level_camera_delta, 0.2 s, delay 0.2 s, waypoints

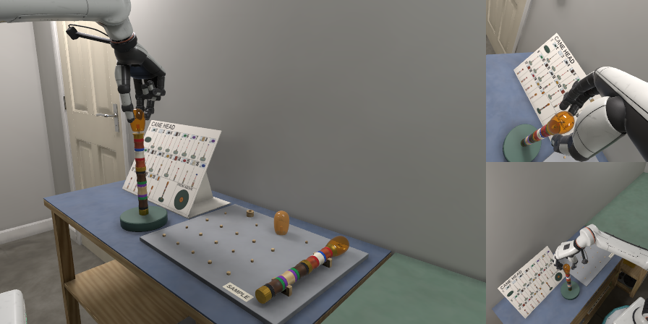R -300 97 969, 0 100 -1, 20 1 98, 49, tips 21 31 177, 34 102 178, 9 102 178, -14 57 94, -30 55 84. Base. Camera 429, 0 24 97, 100 0 0

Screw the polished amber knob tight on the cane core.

R500499500500470501500t500500500m500500500r500500500l500500500 B500500500
